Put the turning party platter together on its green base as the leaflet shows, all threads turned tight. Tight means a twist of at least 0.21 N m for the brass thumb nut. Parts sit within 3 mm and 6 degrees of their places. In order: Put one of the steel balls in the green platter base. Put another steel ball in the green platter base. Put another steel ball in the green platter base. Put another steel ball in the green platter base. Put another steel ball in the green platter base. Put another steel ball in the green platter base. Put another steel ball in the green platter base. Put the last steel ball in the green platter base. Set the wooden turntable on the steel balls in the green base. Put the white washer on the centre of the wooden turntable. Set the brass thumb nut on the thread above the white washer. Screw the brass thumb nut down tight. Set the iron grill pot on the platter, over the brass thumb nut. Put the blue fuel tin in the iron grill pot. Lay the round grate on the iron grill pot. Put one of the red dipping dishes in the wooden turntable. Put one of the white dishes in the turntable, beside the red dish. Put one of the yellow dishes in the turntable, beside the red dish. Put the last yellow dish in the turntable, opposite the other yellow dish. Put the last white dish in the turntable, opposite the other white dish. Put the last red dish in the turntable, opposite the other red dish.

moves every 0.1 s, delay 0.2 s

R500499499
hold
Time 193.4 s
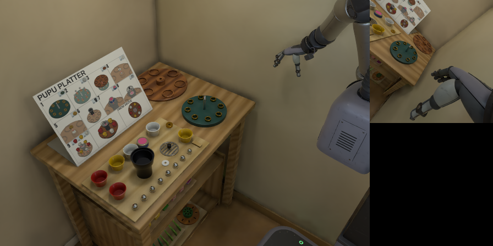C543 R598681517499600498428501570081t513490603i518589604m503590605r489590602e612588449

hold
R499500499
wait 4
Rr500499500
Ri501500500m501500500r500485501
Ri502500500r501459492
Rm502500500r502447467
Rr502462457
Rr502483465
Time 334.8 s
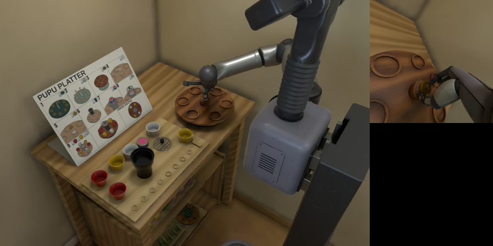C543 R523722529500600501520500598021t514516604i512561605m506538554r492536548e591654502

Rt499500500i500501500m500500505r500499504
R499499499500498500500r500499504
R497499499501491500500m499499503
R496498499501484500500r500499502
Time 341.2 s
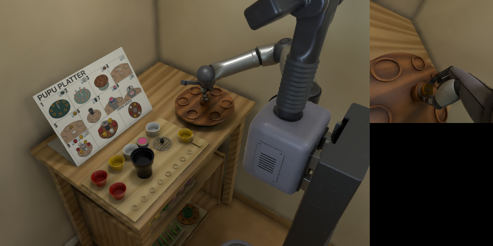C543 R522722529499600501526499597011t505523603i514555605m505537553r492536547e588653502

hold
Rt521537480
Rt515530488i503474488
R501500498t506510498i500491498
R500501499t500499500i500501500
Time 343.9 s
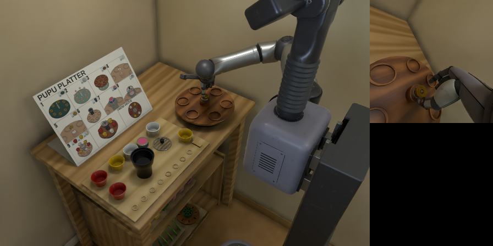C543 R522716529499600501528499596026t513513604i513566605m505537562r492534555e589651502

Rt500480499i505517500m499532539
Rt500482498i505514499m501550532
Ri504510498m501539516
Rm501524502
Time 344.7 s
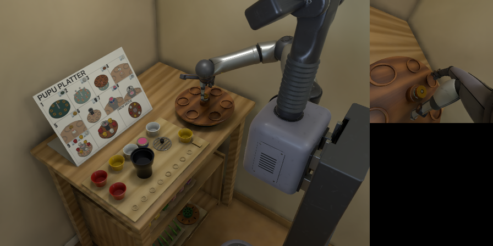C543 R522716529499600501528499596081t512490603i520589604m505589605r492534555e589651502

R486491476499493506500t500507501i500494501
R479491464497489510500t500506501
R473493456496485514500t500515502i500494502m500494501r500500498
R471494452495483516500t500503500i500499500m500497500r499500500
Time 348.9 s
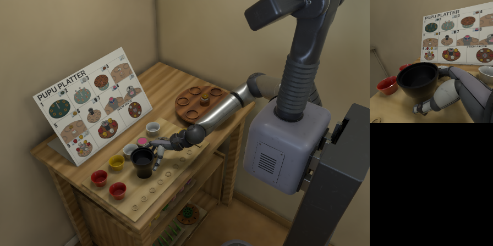C543 R466731444445557439425500567070t512498605i520581605m505581605r492534555e567683493

R495504494t500504500i500495500m500495500
Rt500504500i500495500m500495500
Rt500504500i500495500m500495500
Rt500504500i500495500m500495500
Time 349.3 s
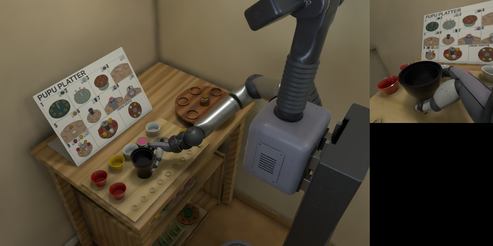C543 R464733443445557439425500567057t513504605i520573605m505574605r492534555e565684492

Rt500504500i501500500m500498500
Rt500507500i500497500m500497500
Rt501523497i499489499m500490498r500500498
Rt503537492i498481498m500482496
Rt503539490i498480497m500481495r500500497
Rt503540488i498477496m500479494
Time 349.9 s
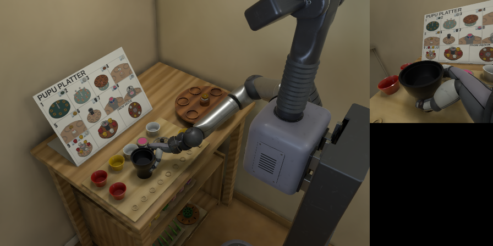C543 R464733443445557439425500567050t513508605i520570605m505570605r492534553e565684492

Rr500500498
Rr500500498
Rr500500498
R500498499
R502490501500501500500r500500498e504497502
R504482504e507491506
R512475516500504500500e517485512
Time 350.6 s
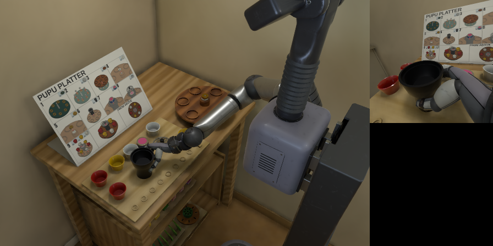C543 R464732443445558439426500567050t511508604i520570605m505570605r492534549e565684492

R521472528500506500500t507540488r500501498e528481515
R530474541500509500500
R535478548500511500500
R538481552500512500500
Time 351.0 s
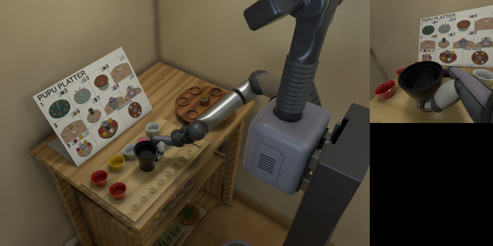C543 R469726450442558442429500571049t510508604i520570605m505570605r492535548e572679496

R539483553500513501500t508541488r500501499
R539483554500513501500
R540484554500514500500
R540484554500514500500
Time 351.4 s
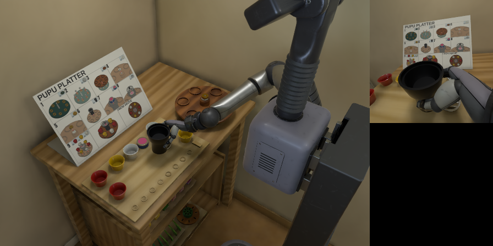C543 R480721467435557450439500579050t511508605i520570605m505570605r492536547e588672499

R540485553500514500500
R539485553500514500500
R539485553500514500500
R539485554500515500500
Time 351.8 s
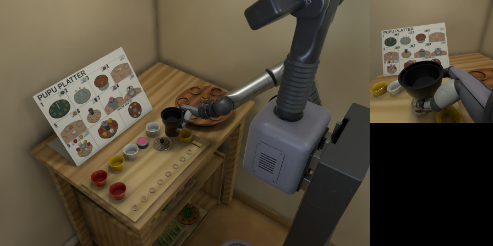C543 R493717484428557460452500588050t512508605i520570605m505570605r492536546e602664498

R540485554500514500500
R540484554501514500500
R539484554501514500500
R539484554500514500500
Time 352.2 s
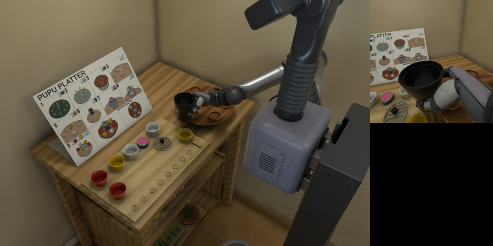C543 R504713501423557472466500594050t512508605i520570605m505570605r492536546e614657494

R538485553500513500500
R536486550500511500500
R533489545500510500500t507541488m499480495r500501500
R526495535
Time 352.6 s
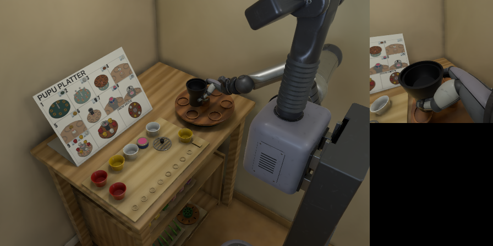C543 R518708520420558484480500598050t512508605i520570605m505570605r492536546e622652489

R519502525500505501500
R511504514
R505503506501502500500
hold
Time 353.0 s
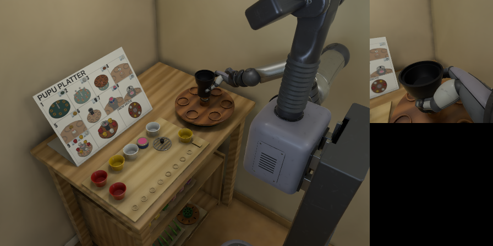C543 R523709529419557488485501599049t514507605i519570605m504569605r492537546e624650488

hold
hold
hold
hold
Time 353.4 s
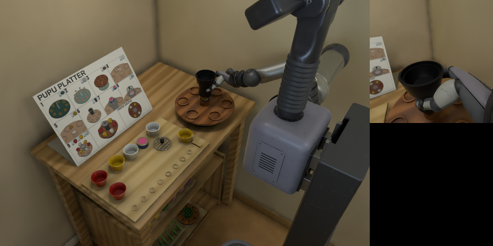C543 R524709529419558489486500599049t514507605i519570605m504569605r492537546e624650488

R501498499502500501500
R501499499503500501500
R501502499t504541488
R500503499
R500505499
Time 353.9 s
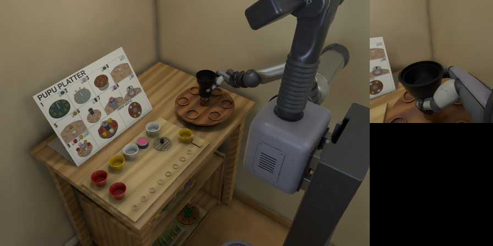C543 R524710529419557490486498599049t514507605i519570605m504569605r492537546e624651488

R500505499
R500505498
R500505498
R500505498
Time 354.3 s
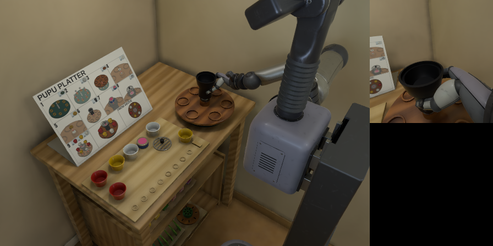C543 R524712529419557490486497599049t513507605i519570605m504569605r492537546e624651488

R500505499
R500505499
R501505499t503541488i499479496
R501505499
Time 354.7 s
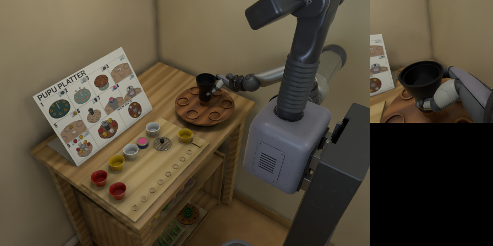C543 R524714529419557490486497599049t513507605i519570605m504569605r492537546e623652489

R500505499
R500505499
R500505498
R500506498
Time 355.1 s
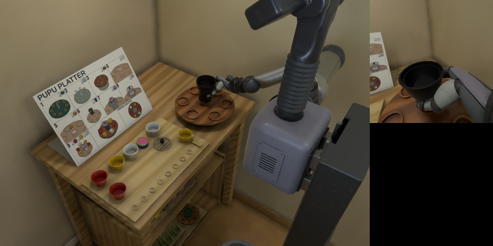C543 R524716529418557490486497599049t511508605i520570605m504570605r492537546e622653489

R500507498
R500508498
R499505500
R500505499
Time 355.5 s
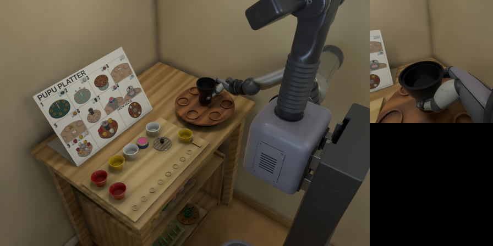C543 R524719529419557490486498599049t511507604i520570605m504570605r492537546e621653490

R500505499
R500505499t507541488
R500505499
R500505499
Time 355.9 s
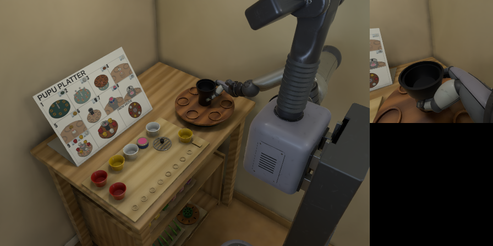C543 R524721529419557490486497599049t511508604i520570605m504570605r492537546e620654491

hold
R500501499
hold
hold
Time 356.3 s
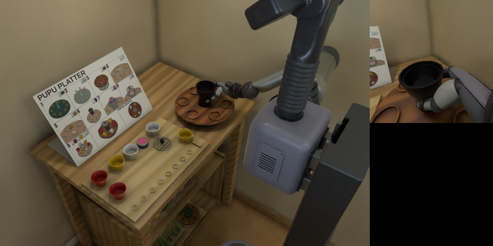C543 R524723529419557490486497599049t513507605i520570605m504569605r492537546e619655491

hold
hold
hold
R500501498t503530494i499485498m500486497
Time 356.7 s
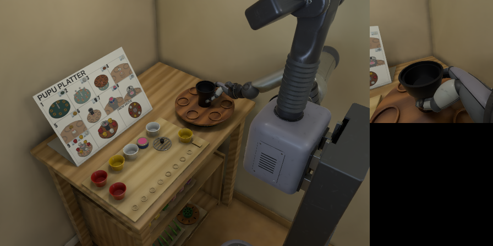C543 R524723529419557490486497599050t513507605i520570605m504569605r492537546e619655491

Rt501509500i500495500m500496500
R500502498t500499500i500501500m500501500
Rt499498500i500502500m500502500
R500501498t499497500i500503500m500503500
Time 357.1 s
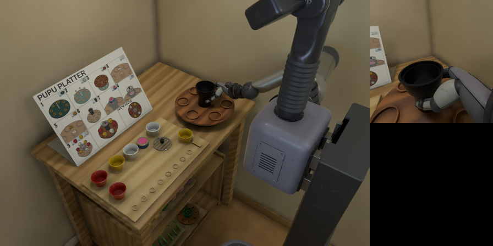C543 R524723529418557490486497599052t514506605i520571605m504570605r492537546e618655492

R500499499t499496499i500504500m500504500
R503496500t500489499i500513500m500513500r500499504
R506492500m501512500r500497505
R511489501t500494500i500505499m501506499r500499505
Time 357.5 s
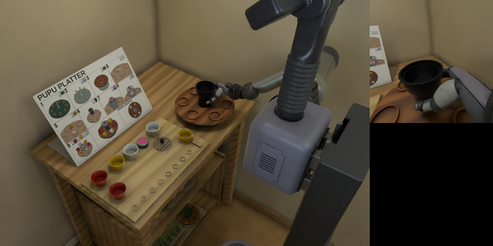C543 R524724529419557490486497599064t513501604i520578606m504576606r492536547e619655491

R516486501t499499500r500499505
R521484502i500498500m500499500r500499504
R523481502t500501500r500499503
R518476501
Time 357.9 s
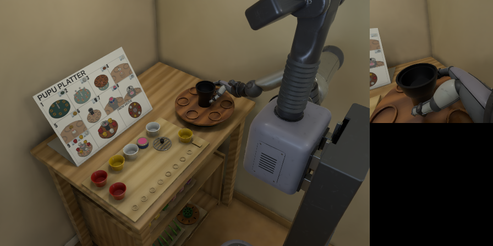C543 R528720529419557490486497599075t513495604i520583605m505583605r492534554e623653489

R510472501
R503476499500499500500
R500485499
hold
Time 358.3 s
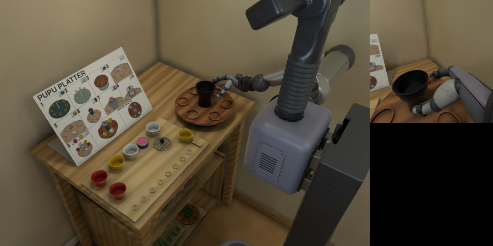C543 R533713530419557490486497599075t513496604i520583606m505583605r492534555e628649484

hold
hold
hold
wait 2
R499500500
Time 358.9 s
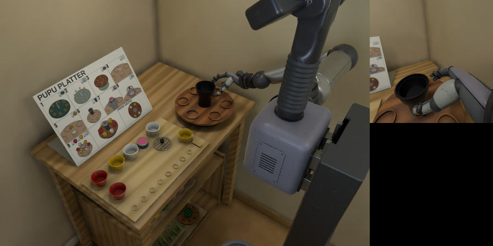C543 R533711530419557490485497599075t513496604i520583606m505583605r492534555e629649484

hold
hold
R499499500
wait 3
R498489499t500506501i500497500m500496500
R495479497500500499500t500507501i500491500m500495500
R485469490502499495500t500506500i500496500m500495500
R473467481503498491500t500504500i500497500m500495500
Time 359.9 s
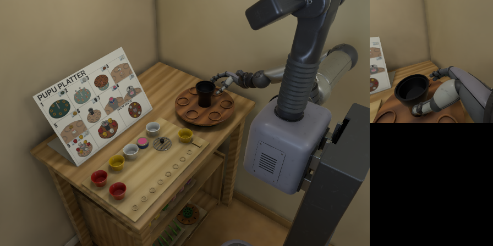C543 R533709530419557490486497599067t513499605i520579606m505580605r492534555e629648483

R459475470504497486500t500503500i500497500m500495500
R449488463504496483500t500507500i500496500
R444501458504495480500t500502500i500499500
R443510457504495479500t500507500i500498500m500496500
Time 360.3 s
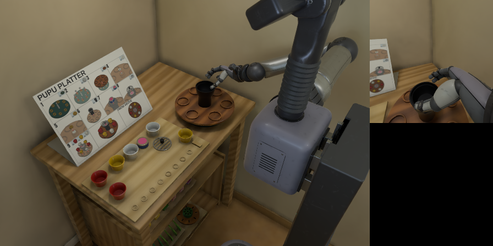C543 R520701522427568491483495598055t513506605i520574606m505574605r492534555e625644487

R442514456504494478500t500498500i500500499m501500500
R442515455505494478500m500501500
R441515455505494477500i500501500
R441516455506494477500
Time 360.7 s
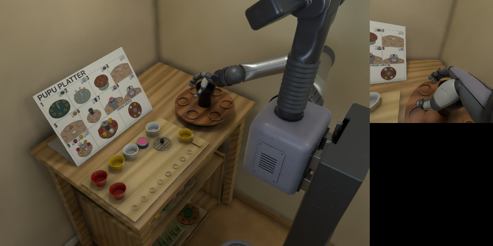C543 R505705511442581490477495597054t513506605i520573605m505573605r492534555e611660495

R440516456506494477500e409545503
R440516455506494477500e407536495
R440516455506494478500e406527487
R441516455506494479500e408517480
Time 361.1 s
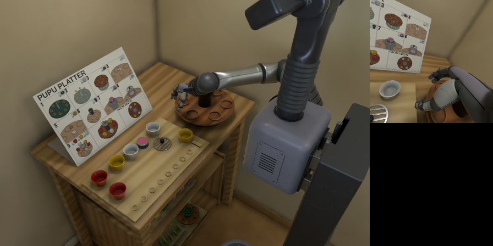C543 R488711498464593492470496595056t513505605i520574605m505574605r492534555e584675498

R442519456506495480500e412511473
R444522457506495481500e417507466
R449529461505496483500e428505462
R457534466504496486500e442505462
